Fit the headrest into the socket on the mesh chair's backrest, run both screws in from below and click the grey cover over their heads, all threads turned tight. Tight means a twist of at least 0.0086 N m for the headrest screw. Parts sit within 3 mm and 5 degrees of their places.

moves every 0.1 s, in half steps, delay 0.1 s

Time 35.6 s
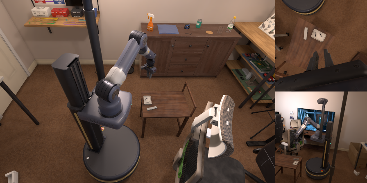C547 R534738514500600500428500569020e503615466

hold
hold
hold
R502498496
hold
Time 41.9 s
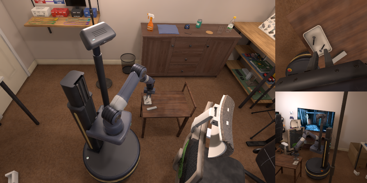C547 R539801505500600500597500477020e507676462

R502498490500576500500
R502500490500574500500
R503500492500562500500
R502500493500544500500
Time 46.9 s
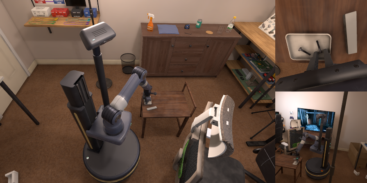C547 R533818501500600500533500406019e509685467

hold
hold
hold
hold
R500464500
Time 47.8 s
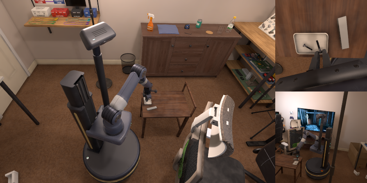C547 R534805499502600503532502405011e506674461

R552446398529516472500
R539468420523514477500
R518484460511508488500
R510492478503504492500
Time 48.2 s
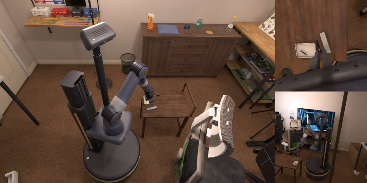C547 R543792481520596521524516404011e507658445

R508492479505502493500
R509492476505504493500
R510490475505504493500
R509490476505504493500
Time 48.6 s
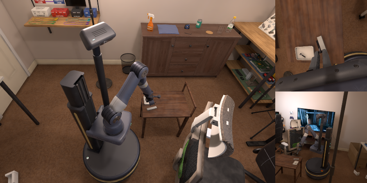C547 R545790476527594523522518404011e507656442

R508490479506504495500
R508492479506504495500
R509492476503504492500
R509490474503504492500
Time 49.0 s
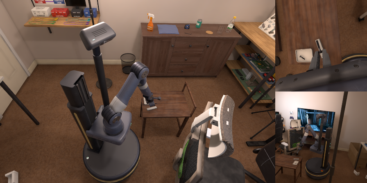C547 R547788472531591526520521404011e507654439

R516480454507508486500
R527460415513514472500
R530442383517520461500
R528432374515524460500
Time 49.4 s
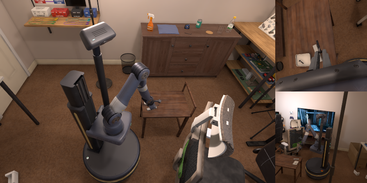C547 R551783460544585529517524405011e508651432

R525428377511524458500
R522422377507524459500
R523422378504526459500
R526422381500528460500
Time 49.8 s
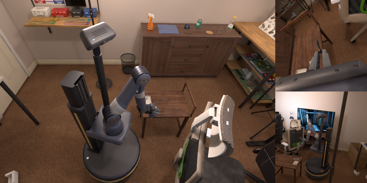C547 R556767433572564526509529405011e507645415

R533422380495530461500
R541426381492528464500
R546432382488526468500
R544432384486526469500
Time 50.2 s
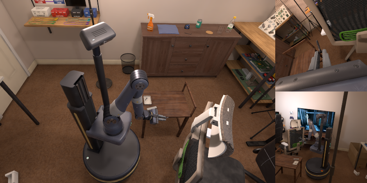C547 R563751407591541508497526403011e505642402

R541432384485528471500
R539432381482528473500
R532432382480526475500
R523434384480524478500
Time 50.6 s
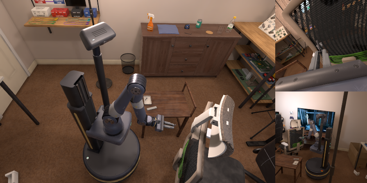C547 R572736382597521486482516403011e502641392

R519436382480524480500
R511440386481524482500
R507444396481524485500
R501452414484520488500
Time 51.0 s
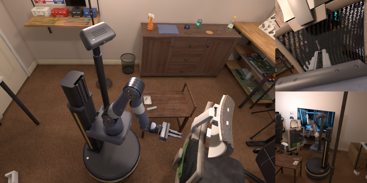C547 R576723356595502467467505406011e498640384

R498468440491514492500
R498486470495506497500
hold
R500498500
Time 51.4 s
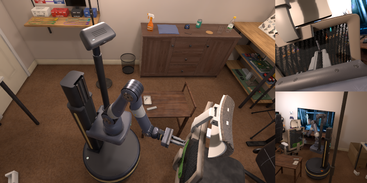C547 R576716343591494458458500409011e496640381

hold
R507500502
R519500507
R533498511501500499500
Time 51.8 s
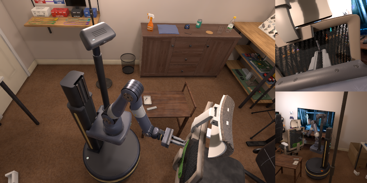C547 R577715343591493458458499409011e497640381

R547498514
R550496514
R543492513501498501500
R528492507
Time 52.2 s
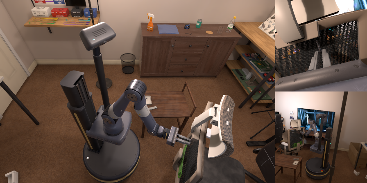C547 R586715346590493458458500409011e501642383

R511492504500500500500
R501492501
R497492500
R499494499
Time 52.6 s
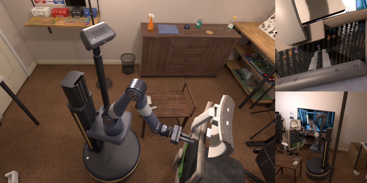C547 R590714347591494458458500409011e501641384

R499494499
hold
hold
R497502500
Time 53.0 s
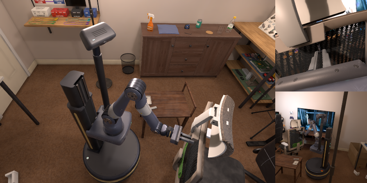C547 R590713347591494458458500409011e500641384

R497506500
hold
R497500500
R497494500
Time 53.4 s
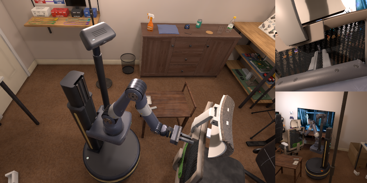C547 R590714347591494458458500409011e501641384

R499492499
R499494499
hold
hold
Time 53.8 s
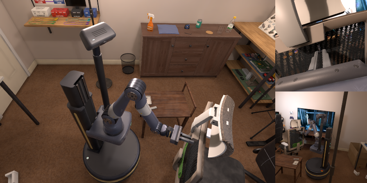C547 R590713346591494458458500409011e500641384

hold
hold
R499498501
hold
R499500501
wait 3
R499492499500508500500
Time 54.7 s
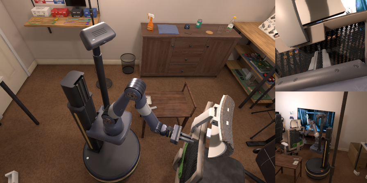C547 R590713347591494458458500409011e500641384

R499486499500516500500
R500480500500524500500
R499480499500530500500
R499482499500532500500
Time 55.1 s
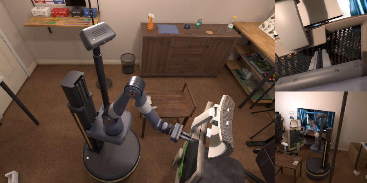C547 R590710347586494449449500414011e499640388

R497484497499530501500
R497488497499524501500
R497492500500518500500
R497492500
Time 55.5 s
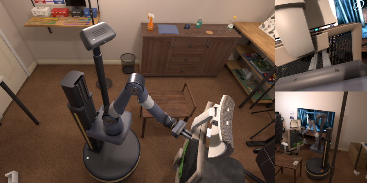C547 R590707346573494432432499427011e500640393

hold
R500496500
R499498499
hold
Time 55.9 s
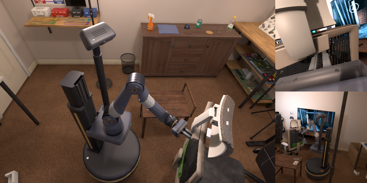C547 R589706346570494429429499430011e500640394

hold
R499496499
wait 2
R500496500500484497500
R500498500500466497500
R501498501501454499500
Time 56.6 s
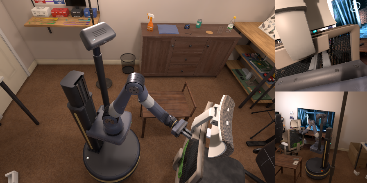C547 R590706347573494432432499426011e499639393

R501498501501448499500
R501498501501444499500
R501500501501446499500
R500500500501452499500
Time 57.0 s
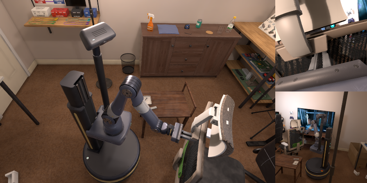C547 R590706347594494466466501406011e493638385

R499502501501460499500
R499504501500478500500
R499506498
R499508498
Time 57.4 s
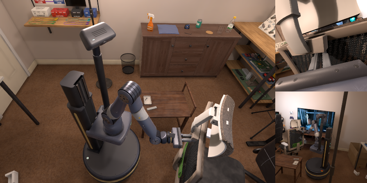C547 R590706348600493494494501400011e493639377

R499510498
hold
hold
R499506498
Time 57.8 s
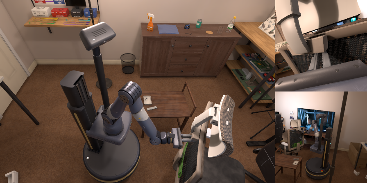C547 R590706348599492494494501400011e493640377

R499502499501500504510
R499502499500500503504
hold
hold
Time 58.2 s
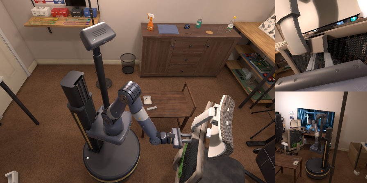C547 R590706347600493494494501400015e493639377

R499498501500504500500
R497498503500514497500
R496498501499526496500
R496500501499532499500
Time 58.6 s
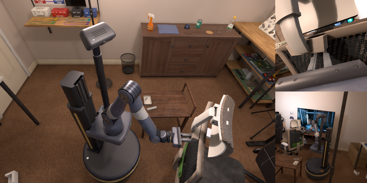C547 R590706348599492487487501401015e493639378

R499500501500532500500
R500500500501532504500
R507498499504530507500
R529496490502518506500
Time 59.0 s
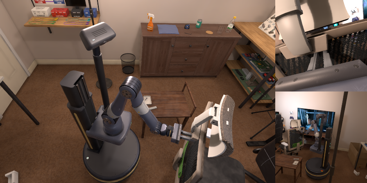C547 R590706348593494463463500407015e494638385

R550494478
R537496478
R502498487
R467500505
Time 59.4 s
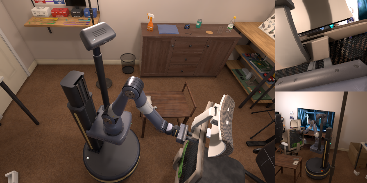C547 R597706344591496458458500409015e497639386

R448502519
R462502520
R494500511
R529498493
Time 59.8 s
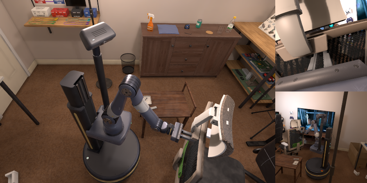C547 R590706348591496459459500409015e493637387

R551496479
R538496480
R505496488
R467500505
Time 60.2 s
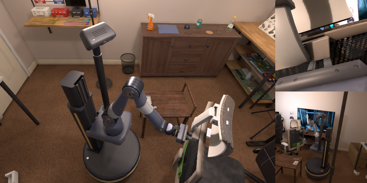C547 R597706344591496459459500409015e497639386

R446502521
R460502522
R495500512
R532496493
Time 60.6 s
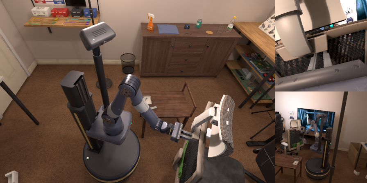C547 R589706348591496459459500409015e493637387

R551494479
R537496478
R504498486
R467500505
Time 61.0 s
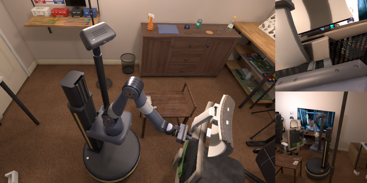C547 R597706344591496459459500409015e497639386

R446502521
R460504522
R495500512
R530496495
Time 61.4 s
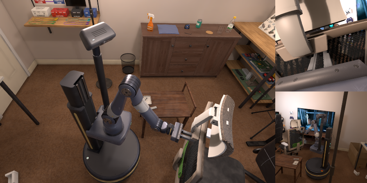C547 R590706347591496459459500409015e493637387

R551494479
R537496478
R504498486
R467500505
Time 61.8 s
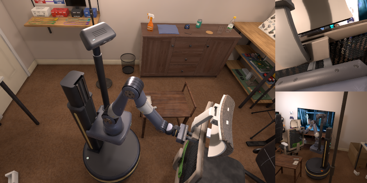C547 R597705344591496459459500409015e497639386

R445504519
R460504522
R493500514
R530496495
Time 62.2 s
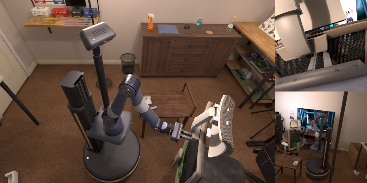C547 R589706348591496459459500409015e493637387

R551494479
R538496477
R507498486
R467500505
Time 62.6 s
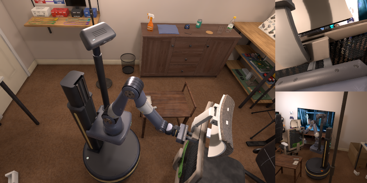C547 R597706344591496459459500409015e497639386

R446502521
R460502522
R492500512
R530498495
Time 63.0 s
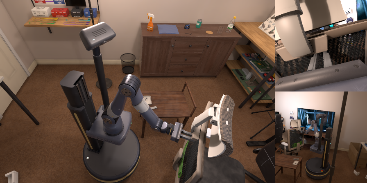C547 R589706348591496459459500409015e493637387

R552494481
R537496478
R507498486
R469500504
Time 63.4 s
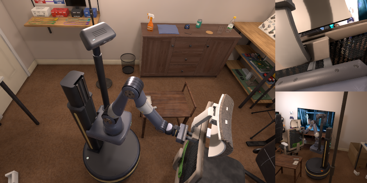C547 R597706344591496459458500409015e497639386

R445502519
R456502517
hold
R497500500
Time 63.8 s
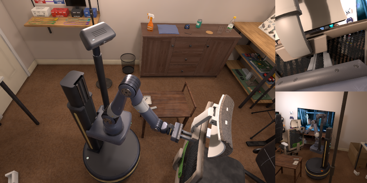C547 R589706347591496459459500409015e493637387

hold
R494502500
R473512508
R450526522
R445546549495496510500
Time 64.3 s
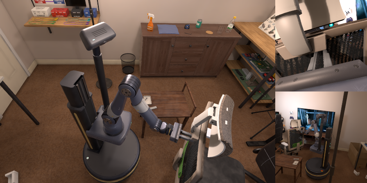C547 R587707348591496459459500409015e492637387

R454562575487488522500
R471568597471478534500
R487568613458470543505
R494562620448464543500
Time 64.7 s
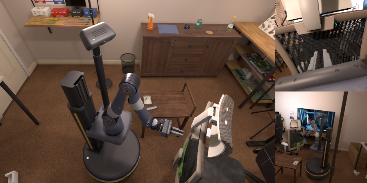C547 R577720363594506467468484407015e493637390

R491558620442460540500
R486556614441456536500
R482552612441452533500
R473550609442450528500
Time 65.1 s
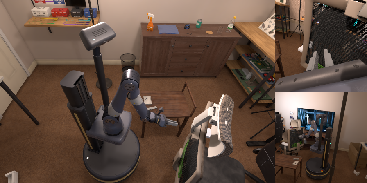C547 R575733389596526488506442419020e493637397

R468550606442448525500
R464550601442446522500
R457548599441444520500
R449548596442440519500
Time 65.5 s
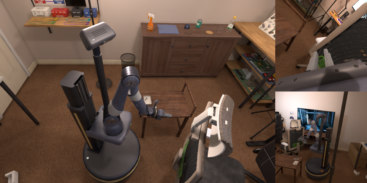C547 R568744413589544509544419462020e493637404

R445548591445438516500
R449552590447436515500
R459554592447434515500
R470558599447430515500
